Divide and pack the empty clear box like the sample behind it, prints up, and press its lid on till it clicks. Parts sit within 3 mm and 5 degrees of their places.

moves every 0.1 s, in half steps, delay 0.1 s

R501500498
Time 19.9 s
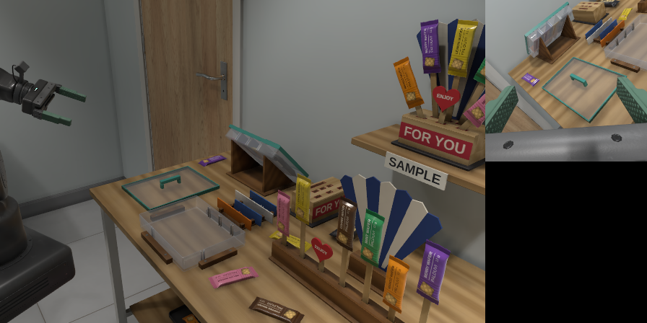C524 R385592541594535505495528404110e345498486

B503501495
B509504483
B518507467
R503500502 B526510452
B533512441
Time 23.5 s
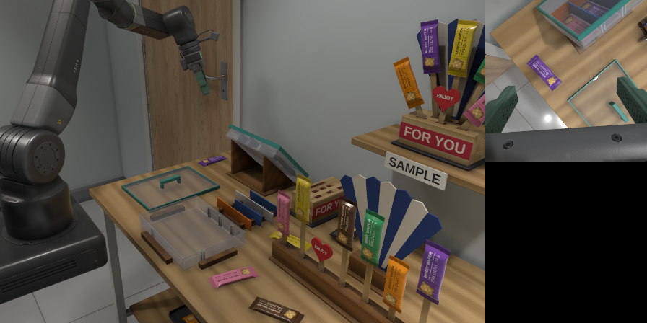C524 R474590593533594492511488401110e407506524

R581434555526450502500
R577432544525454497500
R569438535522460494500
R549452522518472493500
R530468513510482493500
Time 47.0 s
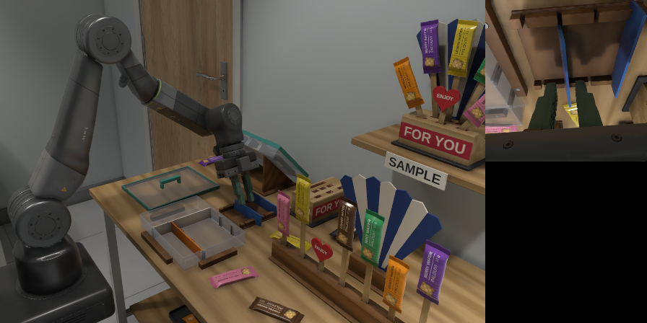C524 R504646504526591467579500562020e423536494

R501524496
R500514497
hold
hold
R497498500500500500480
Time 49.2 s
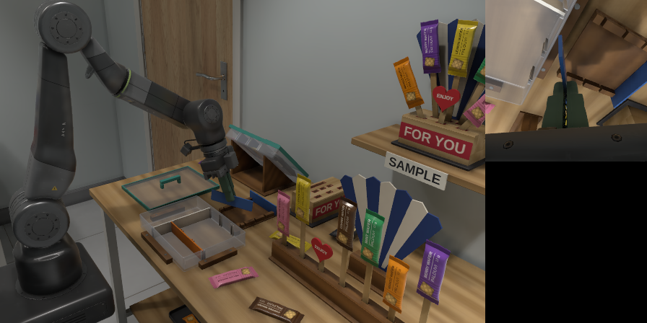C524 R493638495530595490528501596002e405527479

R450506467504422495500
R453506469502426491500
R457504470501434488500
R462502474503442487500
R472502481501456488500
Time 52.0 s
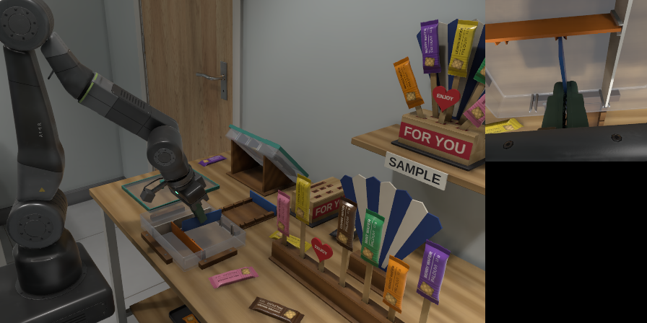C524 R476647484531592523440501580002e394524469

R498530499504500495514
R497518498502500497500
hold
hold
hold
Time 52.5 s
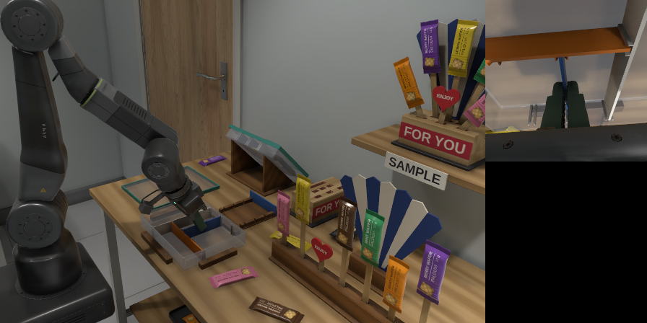C524 R475651484534591525440500580014e398524470

hold
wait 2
R499480502
R504460505500504503504
R519456517504520511500
R537464534509540522500
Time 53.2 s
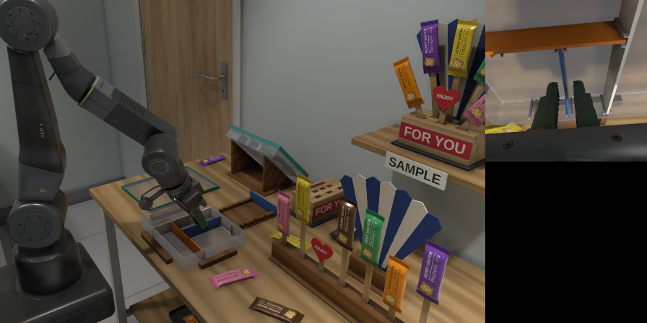C524 R476648484534591525441500580016e394524469

R556478548511558531500
R566490555510568536500
R569496558509572534500
R566496558506574532500
R566496558503576532500
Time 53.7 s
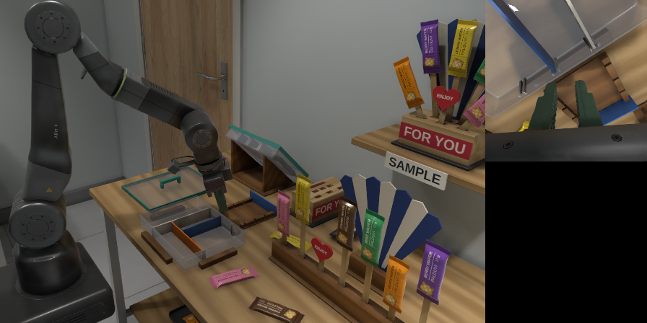C524 R490642496520596519491483598020e408527475

R566496558501576531500
R566496555498574529500
R561496552496570525500
R550496543494560521500
R539496535495548516500
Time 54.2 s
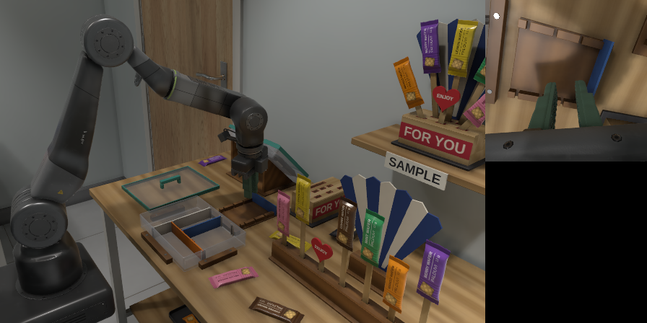C524 R509641511502599510559491580020e429536487

R526496525497532510500
R516496515498520506500
R507496508499510502500
hold
hold
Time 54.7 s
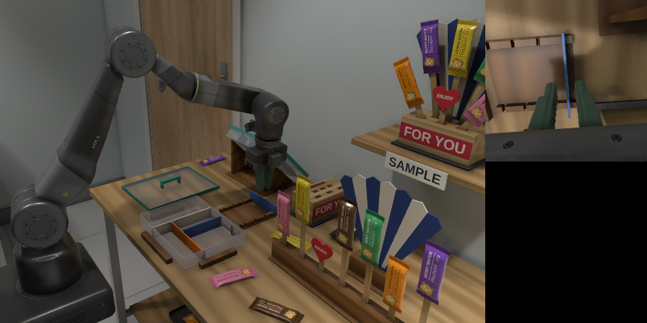C524 R516641517495600507580500561020e437542492

R498500499500500500500
R498502499
R498514499
R498528499
R498534499502502501500
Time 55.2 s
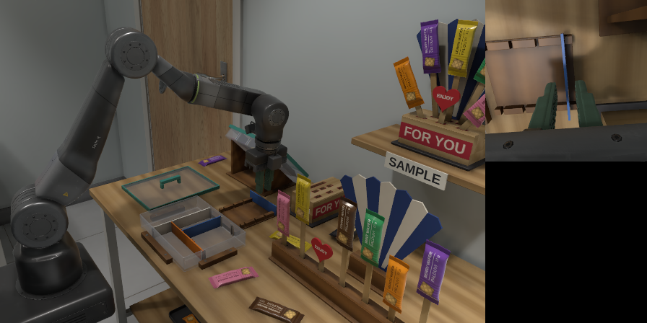C524 R516643517495600507580500560020e438542492

R497534500
R497530500
R497524500
hold
R498502499
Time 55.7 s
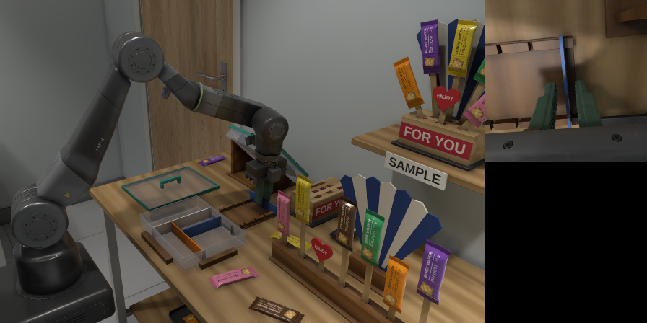C524 R515651517494600507580500560020e441545494

hold
R498500499500500500480
hold
hold
hold
hold
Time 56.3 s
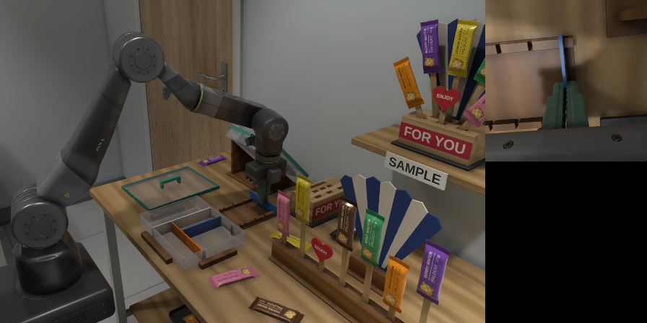C524 R516651517494600507580500560002e441545494

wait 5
R497496500
hold
hold
hold
R498478499
R497454498500498500500
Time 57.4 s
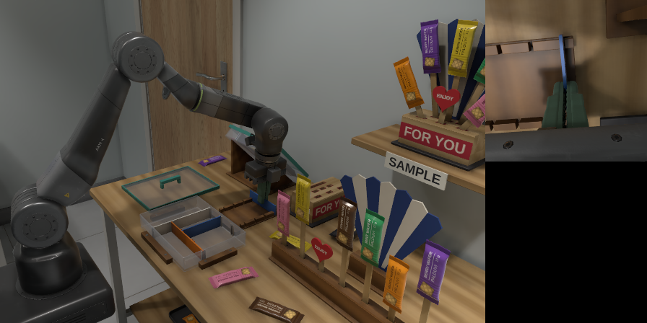C524 R515651517494600507580500560002e441545494

R492432491500490497500
R483430479500480497500
R467452454498456499500
R451482432498432499500
R442500421497418498500
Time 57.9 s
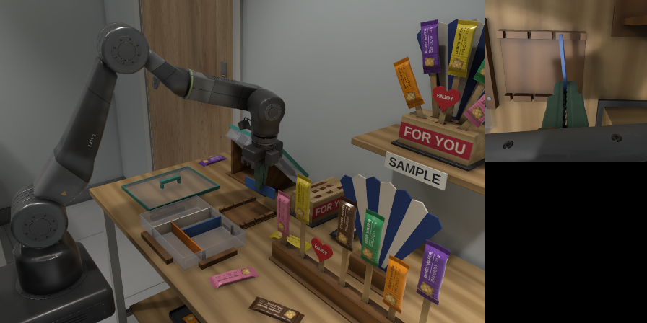C524 R512637512495600506568499573002e433539489

R439504415497416498500
R438506417498414499500
R439506418497416500500
R442506421499418502500
R444506425498422503500
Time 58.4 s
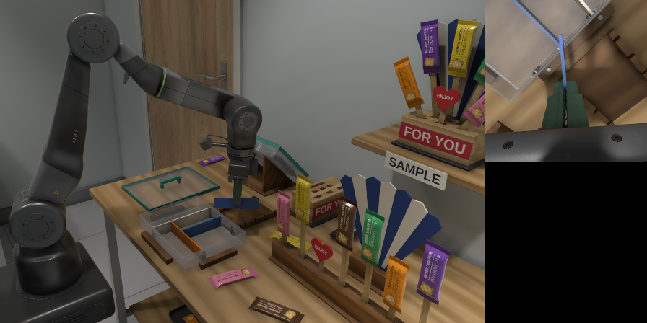C524 R496638490494600500498500600002e421531479

R451504435498432503500
R459502448498444503500
R472502464499460502500
R483502477499476502500
R491500488500488500500
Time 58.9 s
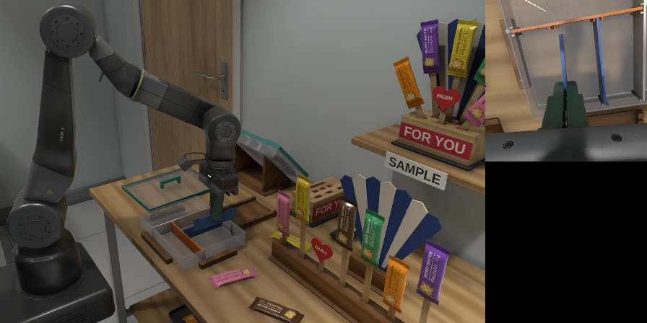C524 R484640475493600495444500583002e413528474

R497498498500496500500
hold
hold
R497504498496500505500
R497510498493500510500
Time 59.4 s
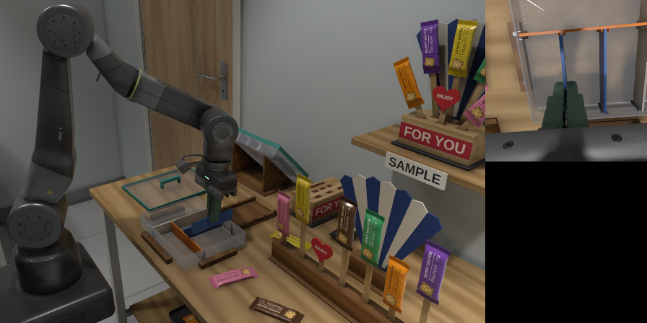C524 R483640473492600495440500580002e412528473

R498512499
R500512500
R502510501
R505506504
R503506502
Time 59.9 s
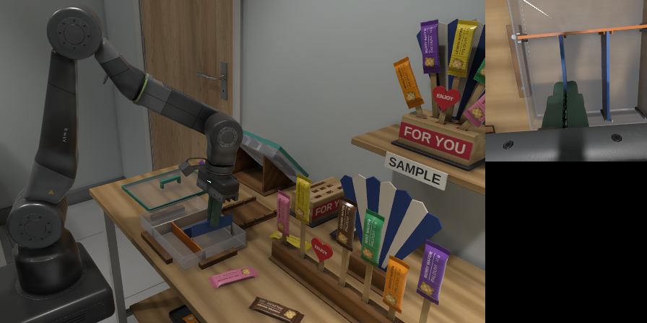C524 R483643473488599491440500580002e416529475

R499510502
R499520502502500497500
R497528500505500494500
R498532499505500494500
R498530499504500495514
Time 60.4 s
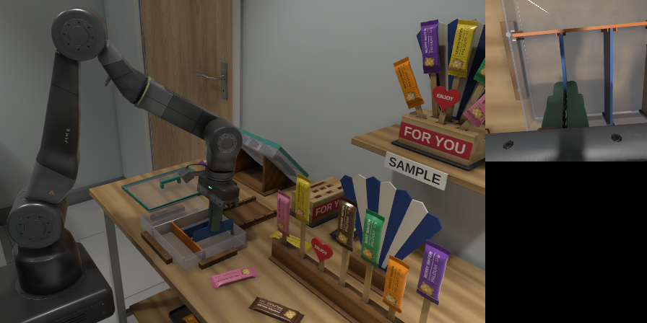C524 R484647473490599493440500580002e418530475

R498518499
hold
R497500500
hold
hold
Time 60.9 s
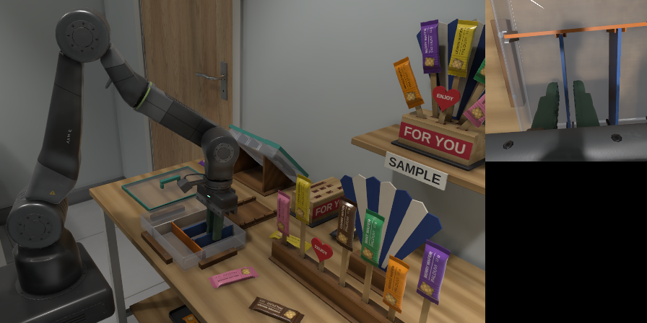C524 R483651473492600495440500580016e420530475

hold
hold
hold
hold
R500478500
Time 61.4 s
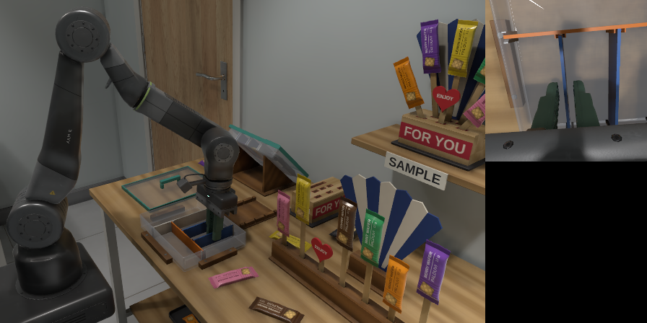C524 R483651473492600495440500580016e420530475

R504458501500504497532
R528456506494526488500
R554468511489552479500
R576482516489568471500
R585494517493576467500
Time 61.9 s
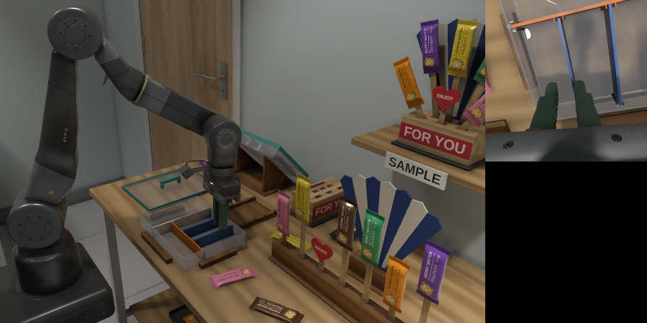C524 R490643474499600491457507590028e417529475

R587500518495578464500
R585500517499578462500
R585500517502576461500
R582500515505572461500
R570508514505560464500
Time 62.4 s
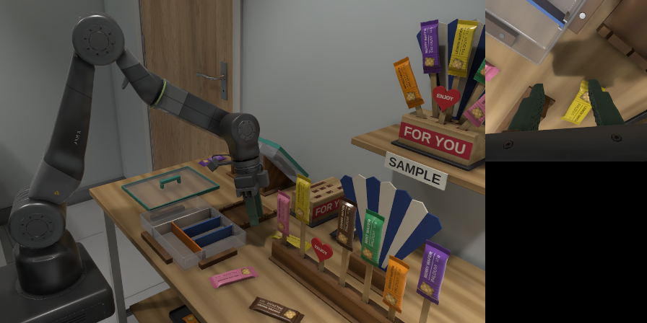C524 R513643479521596480530513595048e426534481

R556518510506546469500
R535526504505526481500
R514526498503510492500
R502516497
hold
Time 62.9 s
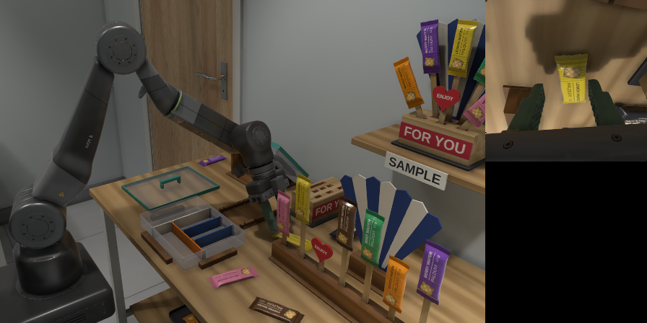C524 R526648481533591474562500578048e435539485

hold
hold
R514500508498500499500
R532502514
R533512516498498499500
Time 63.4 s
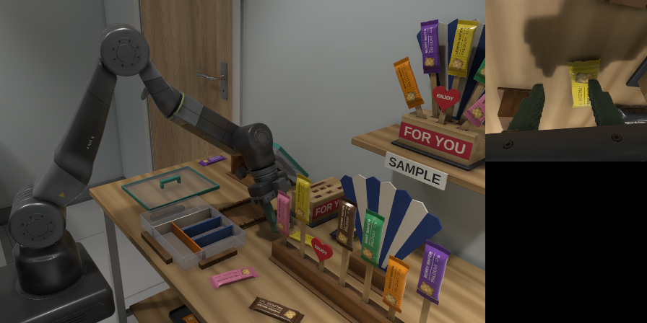C524 R528649482533590473562500578048e436540485

R526520509
R514526505
R504524501
R498516499
hold
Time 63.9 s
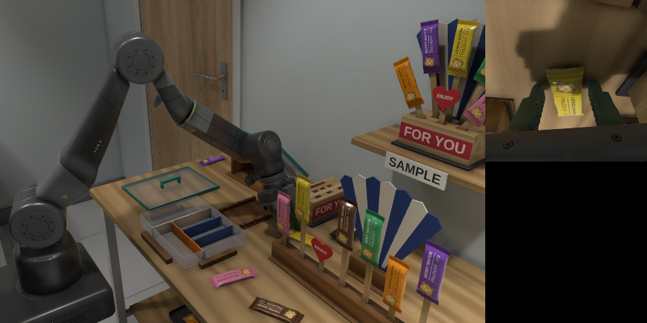C524 R533655483534590473562500579048e443545488

hold
R498498499500500500486
hold
hold
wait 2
R499498502500500500497
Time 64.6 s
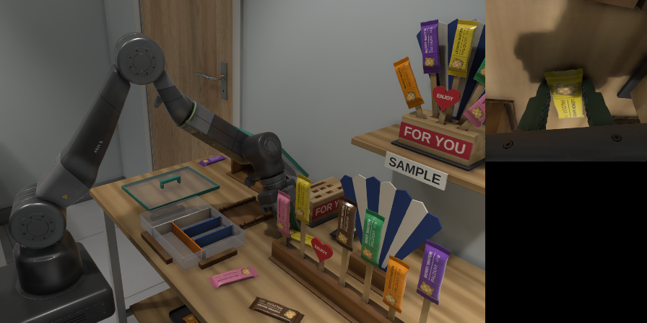C524 R533655483534590473562500579035e443545488

hold
hold
hold
R498476499501500498496
R496452499500498500508
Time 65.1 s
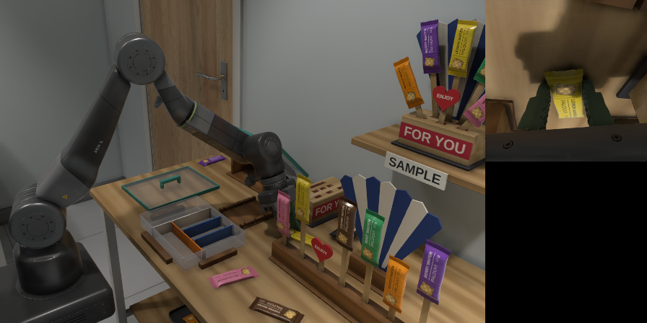C524 R533655483533590473562501579035e443545488

R484432501499492504500
R466428502498484509500
R433442502497468518500
R402466503496450525500
R382484503495438529500
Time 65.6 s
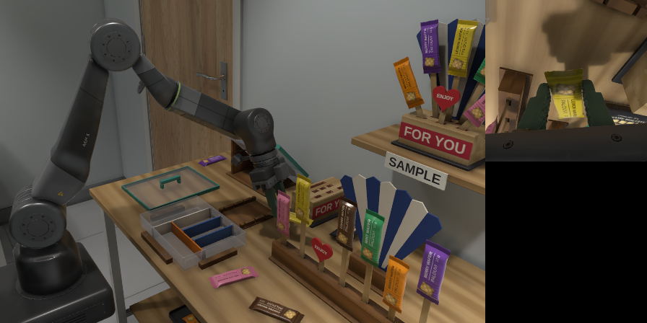C524 R523640484530593478546507589035e431537484

R374492504497434530500
R371494504500432530500
R371494504502430527500
R374496504503432525500
R382496503506434522500
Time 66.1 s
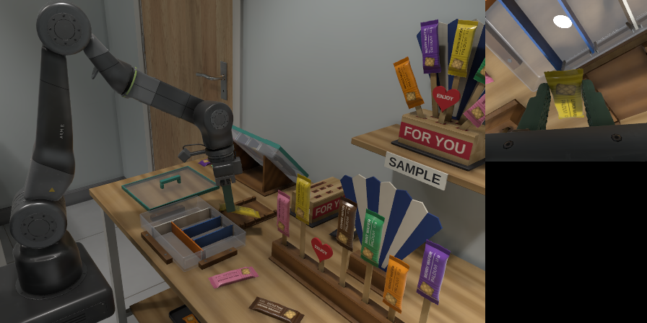C524 R490637485515598492483511598035e409527477

R398496502505444519500
R418496502506454515500
R443498502504468511500
R464498500504480505500
R482500501502490504500
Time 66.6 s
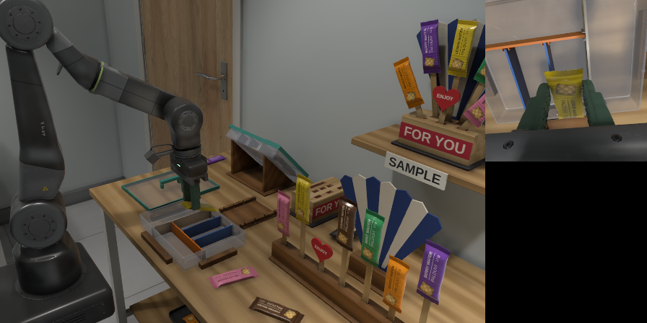C524 R468636486504600500443502582035e393524470

hold
hold
hold
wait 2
R501508498500502497500
R501518498499504494500
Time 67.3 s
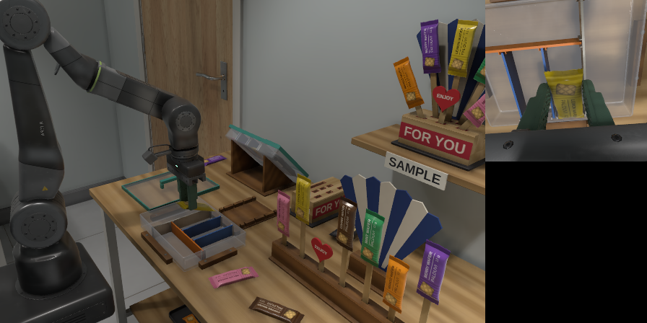C524 R467636486502600501441500581035e392524470

R500526500
R500528500
R500528500500502500500
R498528499
R500524500
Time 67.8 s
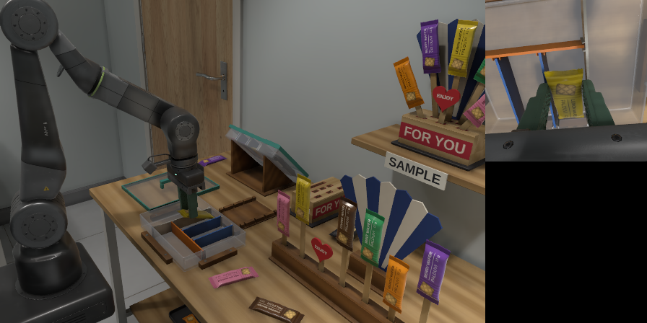C524 R467643486505600501443502582035e396524472

R500520500500500500510
R498512499500500500505
hold
hold
R500500500
